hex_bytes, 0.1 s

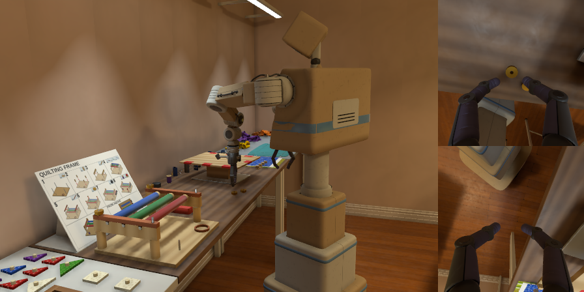R 318 450 1809, 0 100 0, -98 0 21, 37, tips 0 -27 146, 0 26 146. L 57 483 1661, 0 100 -1, 19 1 98, 40, tips 0 29 146, 0 -28 146. Base. Camera 548, -1 18 98, 100 3 0

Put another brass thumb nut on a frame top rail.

800800800800800800B5980080080080080080080380283E800800800AFC800800800800800800800800800
